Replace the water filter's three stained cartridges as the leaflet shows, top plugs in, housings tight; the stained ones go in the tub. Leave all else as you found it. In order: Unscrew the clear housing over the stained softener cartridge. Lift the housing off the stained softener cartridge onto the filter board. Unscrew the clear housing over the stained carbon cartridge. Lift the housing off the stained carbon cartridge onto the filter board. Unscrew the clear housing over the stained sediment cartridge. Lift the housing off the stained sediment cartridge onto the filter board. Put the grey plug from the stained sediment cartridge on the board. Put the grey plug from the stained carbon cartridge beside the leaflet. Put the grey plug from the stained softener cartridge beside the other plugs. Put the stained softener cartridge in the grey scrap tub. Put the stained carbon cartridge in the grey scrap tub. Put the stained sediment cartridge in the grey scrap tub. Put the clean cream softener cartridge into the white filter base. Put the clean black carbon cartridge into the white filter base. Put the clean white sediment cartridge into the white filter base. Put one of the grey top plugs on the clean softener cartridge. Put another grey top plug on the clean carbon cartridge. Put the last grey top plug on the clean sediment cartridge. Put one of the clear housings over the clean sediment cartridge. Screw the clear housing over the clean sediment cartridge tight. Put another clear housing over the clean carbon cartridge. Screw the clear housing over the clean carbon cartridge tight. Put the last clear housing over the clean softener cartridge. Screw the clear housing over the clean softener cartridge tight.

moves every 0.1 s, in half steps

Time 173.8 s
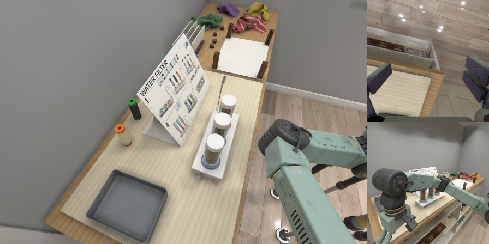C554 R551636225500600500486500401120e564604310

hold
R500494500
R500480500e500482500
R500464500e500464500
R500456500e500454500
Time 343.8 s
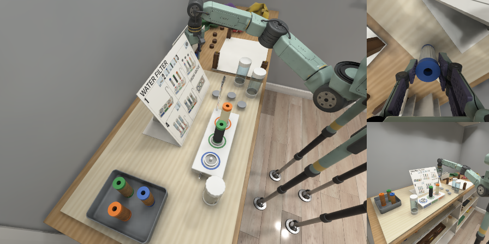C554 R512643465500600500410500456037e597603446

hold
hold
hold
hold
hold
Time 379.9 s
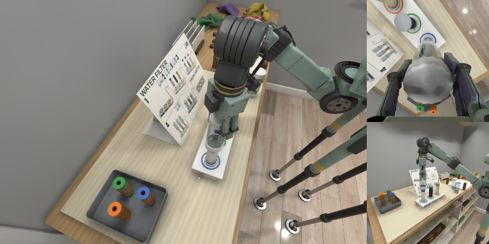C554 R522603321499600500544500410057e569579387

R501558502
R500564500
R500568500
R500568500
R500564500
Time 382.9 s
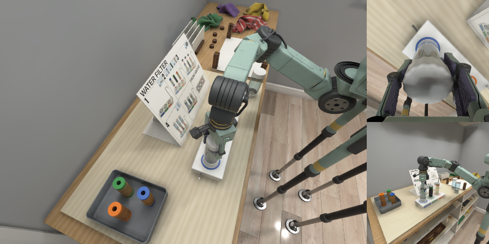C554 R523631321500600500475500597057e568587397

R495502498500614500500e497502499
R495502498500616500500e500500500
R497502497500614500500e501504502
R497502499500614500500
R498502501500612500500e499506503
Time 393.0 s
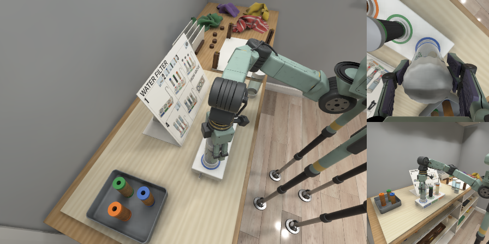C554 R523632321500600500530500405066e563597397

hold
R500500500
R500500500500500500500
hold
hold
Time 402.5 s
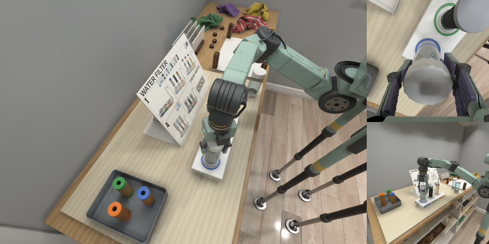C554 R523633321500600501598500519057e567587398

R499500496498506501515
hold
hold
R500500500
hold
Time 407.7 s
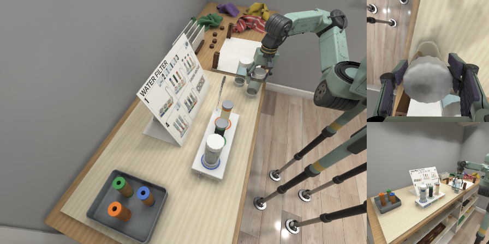C554 R585642418500600500400500509070e664600457

hold
hold
hold
hold
hold
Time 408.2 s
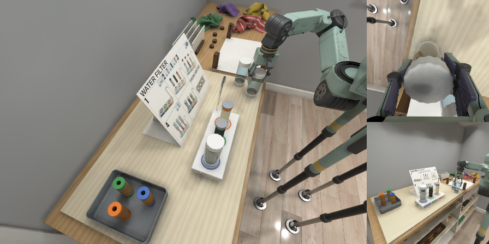C554 R585642417500600500400500509057e664600457

hold
hold
hold
R500480500500498500500
R498458494500496500500
R487438477500484500500
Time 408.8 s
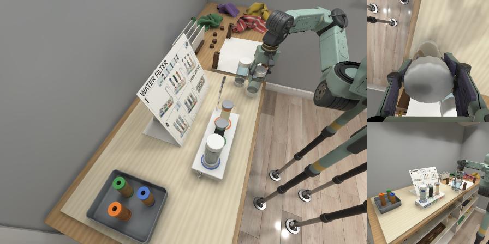C554 R585638417500600500400500508057e664598457

R475428460500470500500
R463426443500458500500
R459428432500448500500
R457430426500440500500
R454434425500436500500
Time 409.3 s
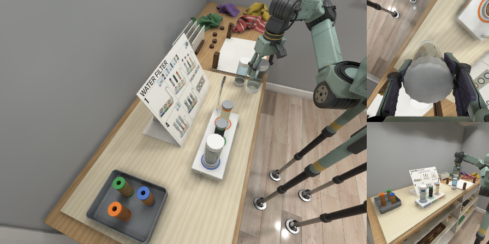C554 R576619402500600500405500468057e643589455

R451436424500432500500e392468473
R451440424500430500500e396472465
R451444424500428500500
R449446423500428500500
R444450422500428500500
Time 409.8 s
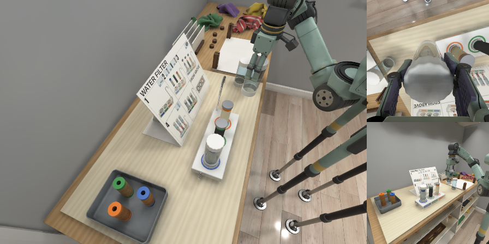C554 R563602382500600500445501417057e613582445

R441456419501428502500e409476435
R439464418499428503500e426470429
R437472419499432503500e435472426
R432482418499436503500e434482422
R428494418501440502500e434490422
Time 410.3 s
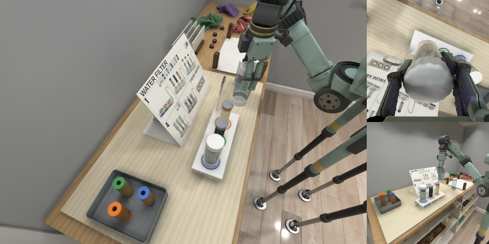C554 R546593360501600500506500400057e591575425

R429510421499448503500e436504427
R436524427499454503500e440514434
R451532445499468503500
R469530467499482503500
R485518486499492503500
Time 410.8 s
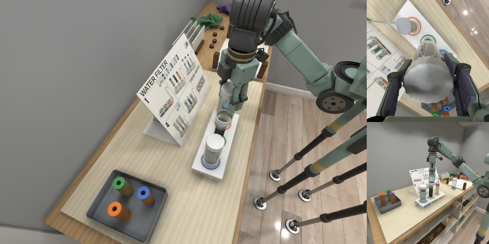C554 R532599343500600500541500409057e577578409

R495506498
R500500500500500500500
R500500500
hold
R501504502
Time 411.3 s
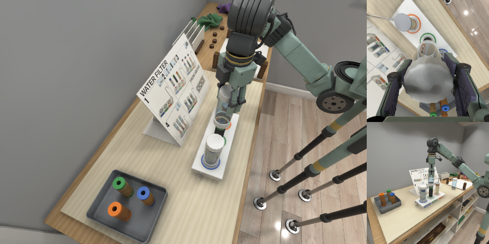C554 R531600343500600500542500409057e577579409

R501518502
R503534501
R503552501
R501564502
R498568501
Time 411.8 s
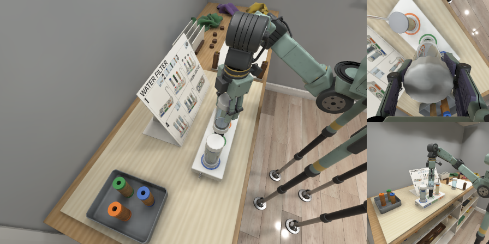C554 R531611343500600500542501409057e576584413

R500568500
R500566500
R500562500
R500548500
R502538499
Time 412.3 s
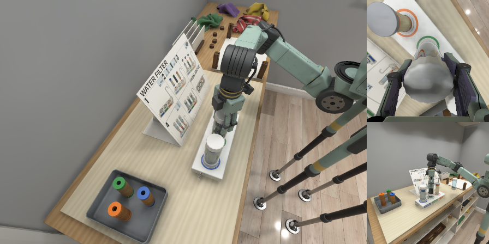C554 R531627343500600500542500409057e574592418

R500524500
R500514500
R500506500
hold
hold
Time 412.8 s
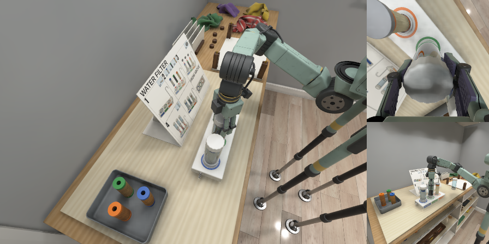C554 R531631343500600500542500409057e574594419

R500502500500550500500
R500502500500598500500e520464501
R500502500500620500500
R500502500500622500500e511480500
R500502500500624500500
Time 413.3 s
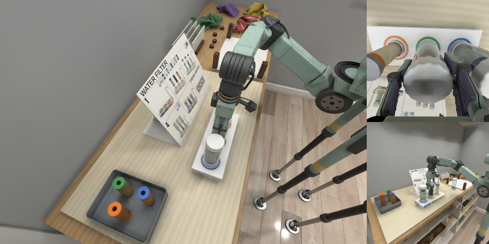C554 R531631343500600500454500411057e577587419

R502502499500622500500e501500502
R502502499500618500500e501502502
R502502499500618500500e499506503
R502502499500622500500e499506503
R502502499500620500500e499504503
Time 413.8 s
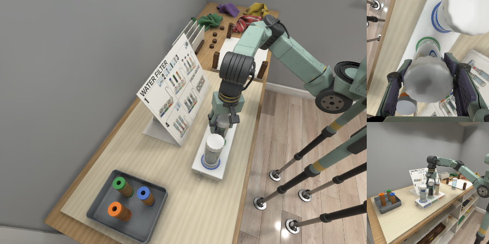C554 R532631343500600500400500500057e578587419

R502502499500622500500e501500502
R501502497500622500500e502498499
R501502497500622500500e498504501
R499502498500620500500e500500500
R499502498500620500500e498504501
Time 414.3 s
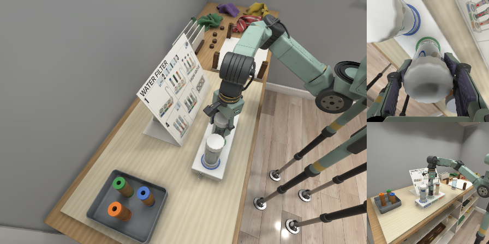C554 R532631343500600500457500590057e578587419

R499502498500620500500e502498499
R499502498500622500500e498502501
R499502498500622500500e497502499
R499502498500620500500e498504501
R499502498500620500500e502496499
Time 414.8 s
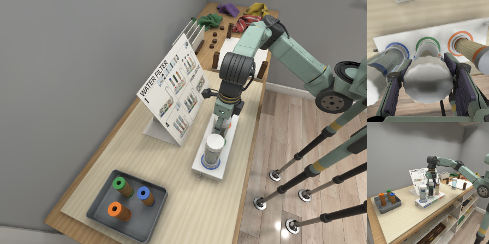C554 R532631343500600500561500579057e577587419

R499502498500622500500e502498499
R500502500500614500500
R500502500500570500500
R500502500500526500500
hold
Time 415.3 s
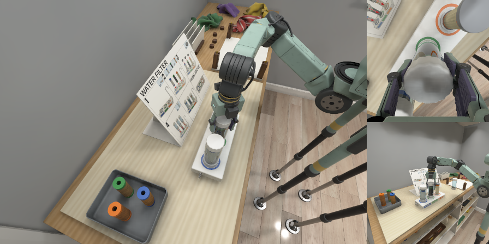C554 R532631343500600500597500524057e579584418

hold
R500502500500500500512
hold
hold
hold
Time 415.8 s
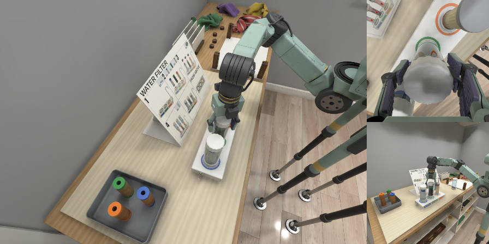C554 R532632343500600500597500524069e579584418

R500500500500490500500e494510502
R500500500500450500500e486524503
R500500500500406500500
R500500500500384500500
R500500500500378500500
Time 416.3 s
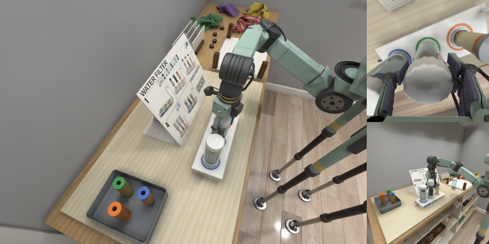C554 R532631343500600500560500580069e576591419

R500500500500378500500e480542499
R500500500500378500500e489524498
R500500500500378500500e496510499
R502500499500380500500e503494501
R500500500500378500500e500498500
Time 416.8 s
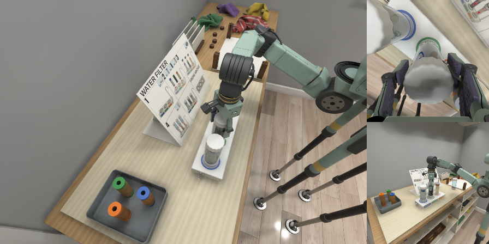C554 R532632343501600500454500589069e573596419

R500500500500378500500e497506499
R500500500500380500500e500502500
R500500500498380501500e500500500
R500498500500376500500e503494501
R500500500500380500500e500498500
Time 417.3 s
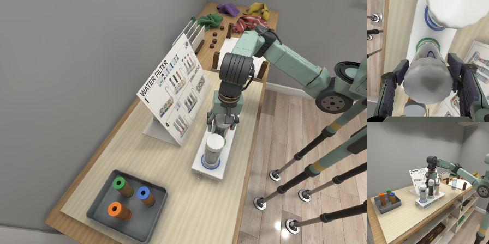C554 R532631343500600500400500498069e573596419

R500500500500378500500e503496501
R500500500500378500500
R500500500500380500500e503498501
R500500500500378500500
R500500500501380502500e505492502
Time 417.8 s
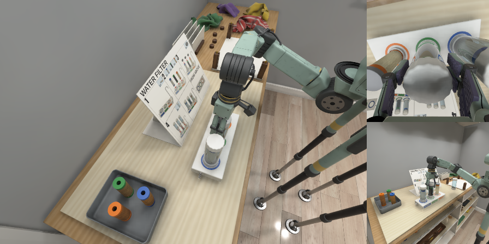C554 R532631343500600500458500409069e573596418

R500500500498378501500
R500500500500380500500e503496501
R500500500500390500479e502494499
R500500500501430502500
R500500500500472500500
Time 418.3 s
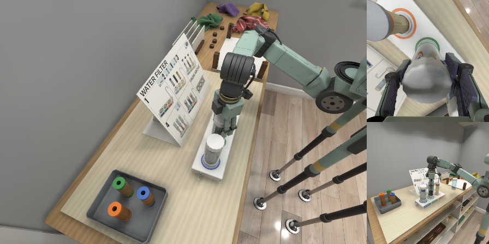C554 R532631343500600500542500409058e573596419

hold
hold
hold
hold
hold
